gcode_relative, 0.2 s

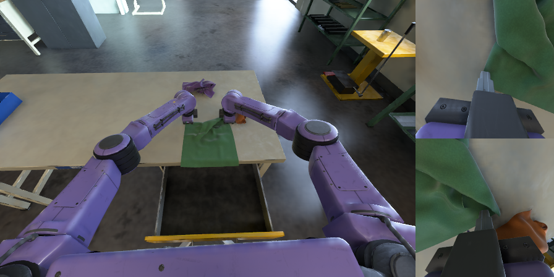R 688 -134 836, 31 -1 -95, 95 -3 31, 0. L 697 62 836, 32 -1 -95, -95 3 -32, 0. Base. Head -3 54. Camera 117 -4 1476, 59 -3 -81, -5 -100 0

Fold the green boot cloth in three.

T1 G91 G1 X-1.6 Y-0.6 Z20.9 A-0.1 B-0.8 C0.0 S4.0
T2 G91 G1 X-4.5 Y1.2 Z20.9 A0.1 B-0.8 C0.5 S0.0
